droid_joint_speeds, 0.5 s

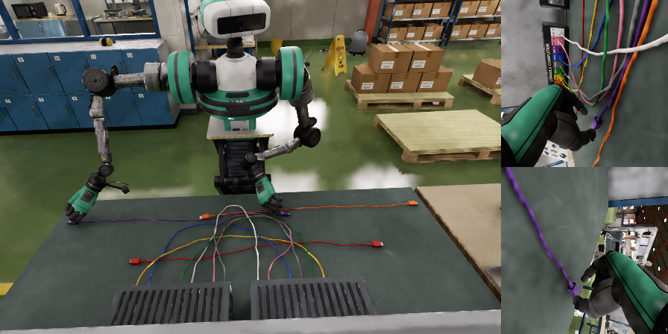R joints -14 96 -43 98 -16 -41 84, 318 -648 32, 0 -70 -71, 100 -1 0, 16, tips 15 25 124, 16 68 126, 6 43 74, -10 40 66, -21 39 59. L joints -4 20 -52 116 -49 -94 26, 318 144 34, 9 71 -70, -99 13 0, 16, tips 15 -26 125, 15 -68 125, 7 -44 74, -10 -40 66, -21 -39 59. Torso joints 338. Base. Camera 1079 38 795, -81 0 -59, 2 100 -3

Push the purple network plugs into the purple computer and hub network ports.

[0.03, -0.21, 0.05, -0.19, -0.06, 0.08, -0.11, 0.83, 0.000, 0.000, 0.000, 0.000, 0.000, 0.000, 0.000, 0.000, 0.000, 0.000, 0.000, 0.000, 0.000, 0.000, 0.000, 0.01, 0.03, -0.01, -0.12, 0.03, 0.08, 0.11, 0.82, 0.000, 0.000, 0.000, 0.000, 0.000, 0.000, 0.000, 0.000, 0.000, 0.000, 0.000, 0.000, 0.000, 0.000, 0.000, 0.000, 0.000, 0.000, 0.000]
